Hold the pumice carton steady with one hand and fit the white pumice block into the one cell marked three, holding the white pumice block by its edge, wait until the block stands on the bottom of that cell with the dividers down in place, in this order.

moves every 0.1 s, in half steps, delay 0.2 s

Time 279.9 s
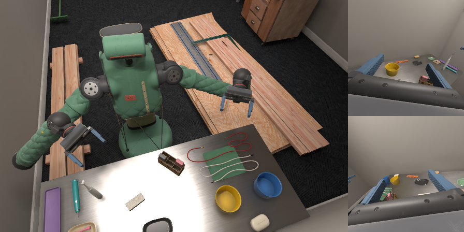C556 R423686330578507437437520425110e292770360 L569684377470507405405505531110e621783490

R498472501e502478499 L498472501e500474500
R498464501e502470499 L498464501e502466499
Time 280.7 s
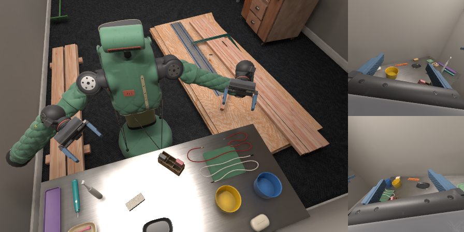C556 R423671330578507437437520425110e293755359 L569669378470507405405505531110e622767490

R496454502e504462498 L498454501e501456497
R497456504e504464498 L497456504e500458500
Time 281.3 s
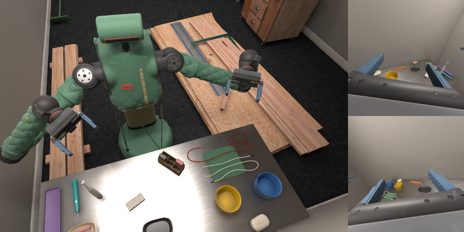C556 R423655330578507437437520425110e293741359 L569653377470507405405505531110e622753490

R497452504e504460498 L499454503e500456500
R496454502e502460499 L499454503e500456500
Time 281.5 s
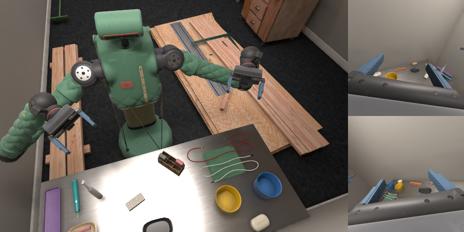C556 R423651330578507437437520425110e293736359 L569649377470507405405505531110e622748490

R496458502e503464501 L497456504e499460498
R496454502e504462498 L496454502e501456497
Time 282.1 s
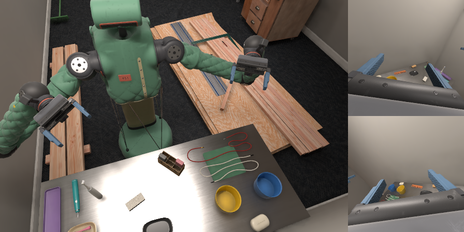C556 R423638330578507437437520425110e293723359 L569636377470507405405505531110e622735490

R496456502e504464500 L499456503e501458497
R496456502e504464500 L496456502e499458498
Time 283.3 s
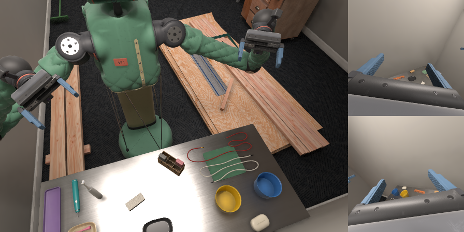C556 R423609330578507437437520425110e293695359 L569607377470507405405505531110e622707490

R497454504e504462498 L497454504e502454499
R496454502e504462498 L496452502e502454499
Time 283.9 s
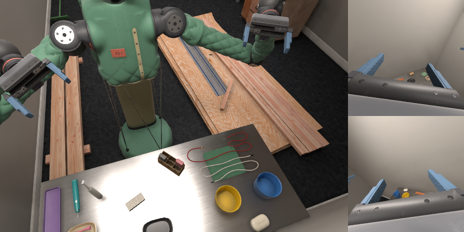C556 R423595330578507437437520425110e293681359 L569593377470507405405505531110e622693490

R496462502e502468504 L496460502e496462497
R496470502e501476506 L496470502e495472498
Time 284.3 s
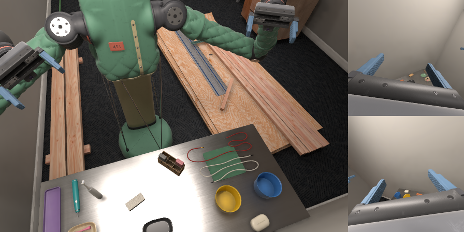C556 R423589330578507437437520425110e292673360 L569587377470507405405505531110e621686490

R496488502e504496495 L499488503
hold
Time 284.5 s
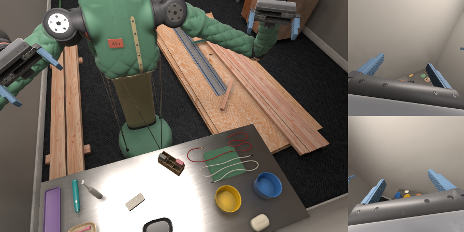C556 R423587330578507437437520425110e292671360 L569584377470507405405505531110e621684490

hold
hold
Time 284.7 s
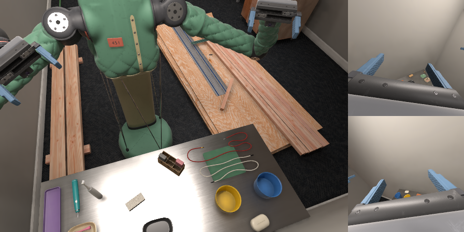C556 R423586330578507437437520425110e292671360 L569584377470507405405505531110e621684490

hold
R509518495500498504470 L482522492504504498460
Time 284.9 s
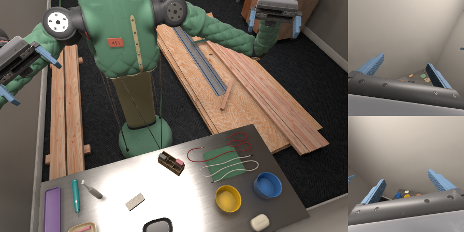C556 R423586330578507437437520425110e292671360 L569584377470507405405505531110e621684490

R519544485502498508500 L465550478508506493460
R529566477503498510500e515532503 L453572469511508492460
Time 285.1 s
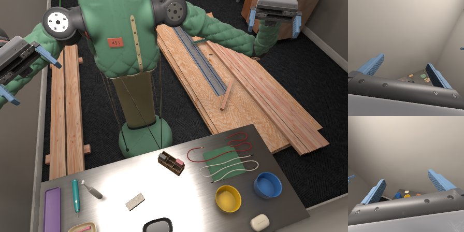C556 R424589329578509438437519424108e292671360 L567587376468509406406505532110e621684490

R534578475502496512500e518538504 L446584464511510492464
R539586479503496514500e522536502 L442590461514512492500
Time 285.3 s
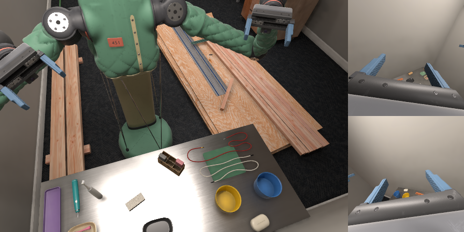C556 R428596326578513439437518424080e293674361 L562595372466514407407507535071e620685491

R539586483504496516500e518534499 L440592462514512492500
R539586488503496514500e519534501 L442590465513512491500
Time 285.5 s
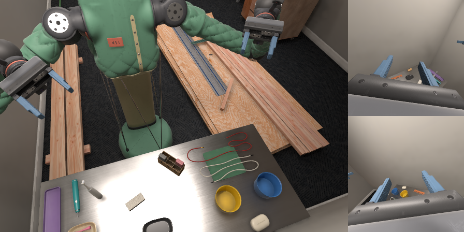C556 R431603324578517440438516424080e295678362 L558603369463518409408507539066e619688491

R536588491505496513500e520536503 L442590465513510491500
R535586497504498511500e521536505 L443586467513510491500
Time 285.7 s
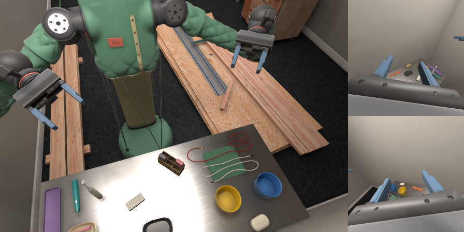C556 R435613322578522441438513423080e296681362 L552613364460524412410508543066e618689490

R534588500502498512500e523538505 L442588465514510492500
R532588505502496512500e520538507 L443588467512510493500
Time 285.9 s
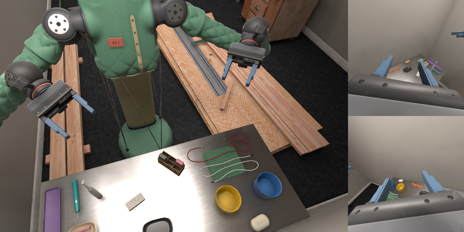C556 R440622321577526442438512422080e298685363 L546623360458529414412509546066e618690488

R533588507504496511500e520538507 L442590465511510492500
R533586510504496511500e521540509 L442588465511510492500
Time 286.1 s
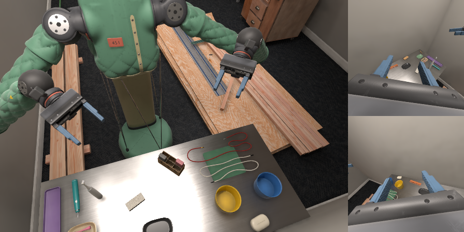C556 R444635322577531444439509421080e299688364 L539635355455535418414509551066e617692486

R532588512504498511500e522542511 L442588465512510493500
R529588516503498510500e521542514 L443588467512510493500
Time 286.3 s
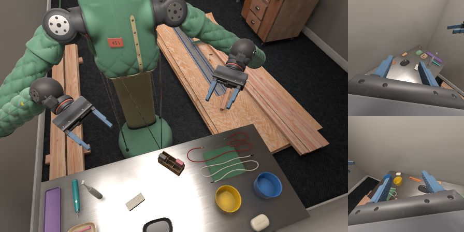C556 R448644322576535445439508421080e301692365 L533645351453540421417509554066e615695482

R531588519503498510500e519544514 L442590468511510492500
R529586520503498510500e520542516 L443588467511508492500
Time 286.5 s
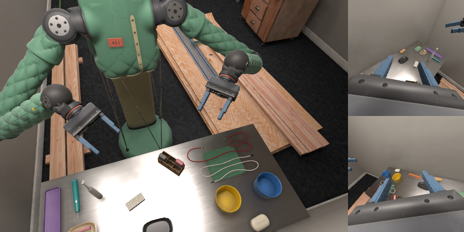C556 R451651323575537446440507421080e303697366 L528652348452543424418509557066e612699477

R530586525502498508500e522544520 L442588468512508493500
R527586529502498508500e520546523 L444586469511508494500
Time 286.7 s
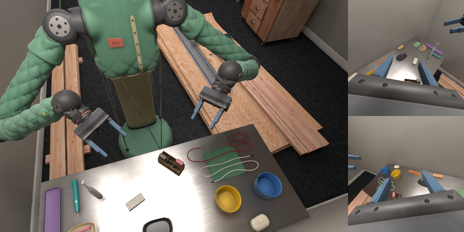C556 R454661325574541447440506420080e305701368 L522662345451548427420509560066e609703473

R526586531502498508500e519546526 L443588467510510492500
R525584534501498506500e518544529 L444586469510510492500
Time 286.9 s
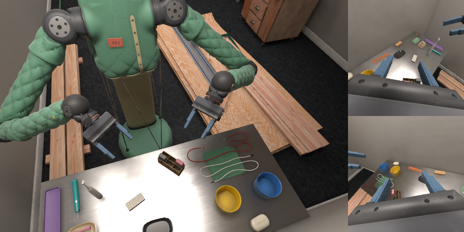C556 R458673329573544448440504420080e307706371 L515674340449553432423508563066e606707468

R526586536501498506500e517546532 L442588468511508494500
R525586537501498506500e518544533 L442588468511508494500
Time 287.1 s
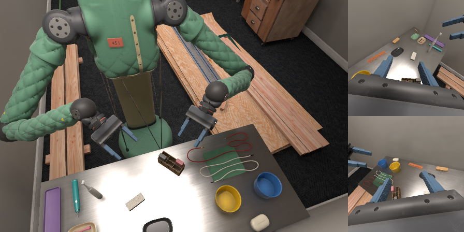C556 R460680331573545448441504419080e309711374 L511681337448555435425508566066e602711464

R526584538501498506500e519544535 L442588468510508492500
R524582539501498506500e517542536 L444586469510508492500
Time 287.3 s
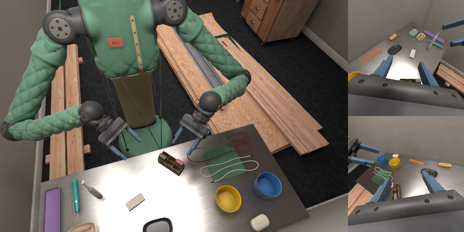C556 R463689335572547449441502419080e310716378 L504691333448559439427507568066e597715460

R523584542503498505500e518544541 L442590468511508494500
R521580543502498504500 L447586470511506494500
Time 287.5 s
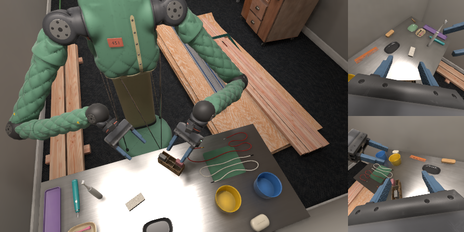C556 R466698339571549450442501419080e312720383 L498701330447563442430506571066e592719456

R522584545 L444590469510506492500
R524582544499500503500e516540546 L444586469508506493500
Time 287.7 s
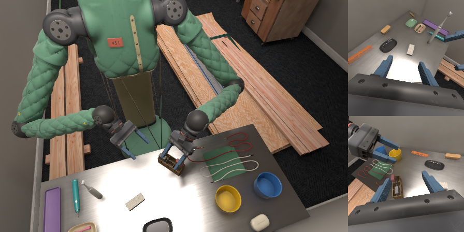C556 R469709344571550451442501418080e313725387 L491713325447567447432505573066e588722452

R524582544500500504500e519540547 L442588470509508495500
R522578545e518536545 L445586471509508495500
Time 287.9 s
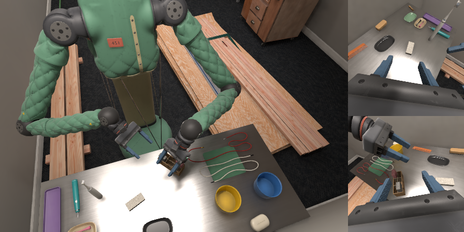C556 R471716347571551451442501418080e314729393 L487720323448569450434504575066e583725448

R523582547501498502500e515534549 L443588467508506493500
R521580543e515532549 L446584468508506493500
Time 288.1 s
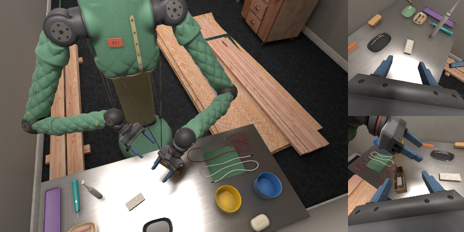C556 R473725352570552451443500418080e316733398 L480730319447571454436502577066e578728444

R522578545501500502500e518530549 L444584469508506493500
R518566541e516526541 L452576474507504496500
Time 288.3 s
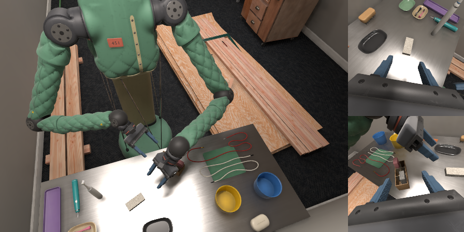C556 R476736357570552451443500418080e317737404 L473741315448574458438501579066e572730440

R515552535e513520532 L460562481505504497500
R509528520e508510514 L479532491
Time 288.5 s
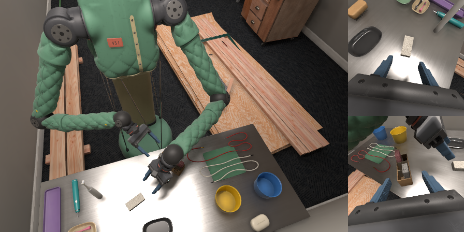C556 R478743361570553451443500418080e319740410 L468750312448576461440500580066e567732436

Re504502500
L501498502
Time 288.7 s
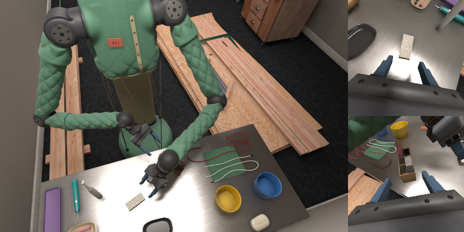C556 R479745363570552451443500418080e319741412 L466752311448577462440500580066e564733435

hold
hold
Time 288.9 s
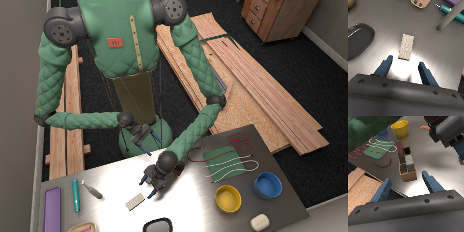C556 R479745363570553451443500418080e319741413 L466752311448577462440500580066e564733435

hold
hold
R502496504 L502494504
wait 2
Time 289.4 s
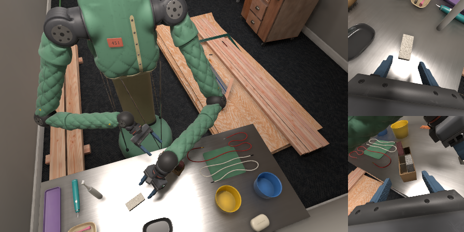C556 R479745363570553451443500418080e319741412 L466752311448577461440500580066e564733435

hold
R515518490 L496510497
R528540476 L492524493
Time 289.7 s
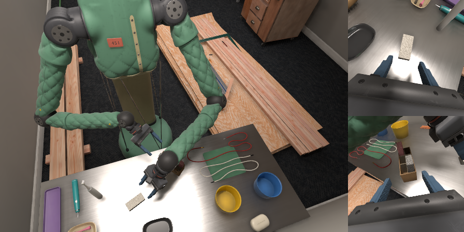C556 R479745363570553451443500418080e319741412 L467752311448577461440500580066e564733435

R539554467e540514485 L487536489
R542554468500498500500e543516488 L487536489
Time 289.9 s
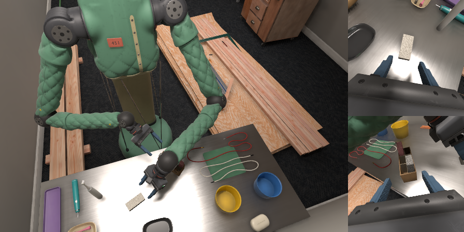C556 R481748361570553451443500418080e322742411 L466754310448576461440500580066e563733435

R537548475 L489532492
R527536483 L493524495
